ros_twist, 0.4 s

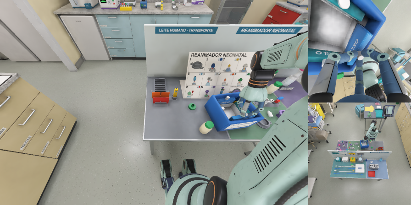R 278 -262 140, -43 -10 -90, -90 -5 43, 12, tips 0 -13 144, 12 6 146, -13 7 146. Base. Head -3 55. Camera 51 206 593, 57 -3 -82, -5 -100 0

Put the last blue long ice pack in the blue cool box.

twist: {linear: {x: 0.005, y: -0.014, z: -0.075}, angular: {x: 0.10, y: 0.15, z: 0.00}}
gripper: {position: 0.000}
thumb: {thumb_x: 0.000, thumb_y: -0.003, thumb_z: 0.004}
index: {index_x: 0.000, index_y: 0.000, index_z: 0.000}
middle: {middle_x: 0.000, middle_y: 0.000, middle_z: 0.000}
cmd_vel: {linear: {x: 0.000, y: 0.000}, angular: {z: 0.000}}
head: {pan: 0.00, tilt: 0.00}
